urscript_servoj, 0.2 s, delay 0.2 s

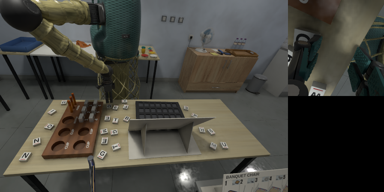R joints 99 33 25 139 -139 -48 41, 360 -186 48, 0 1 -100, -98 18 0, 58. Torso joints 831. Base. Camera 1206 -333 705, -71 38 -59, 41 91 9
servoj([1.7349, 0.5784, 0.4308, 2.4303, -2.4261, -0.8341, 0.7210])
rq_move(123)
set_torso([0.831])
set_base([0.000, 0.000, 0.0000])

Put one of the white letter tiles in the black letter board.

servoj([1.7778, 0.5804, 0.4189, 2.4319, -2.3904, -0.8087, 0.6940])
set_base([0.000, 0.000, 0.0001])
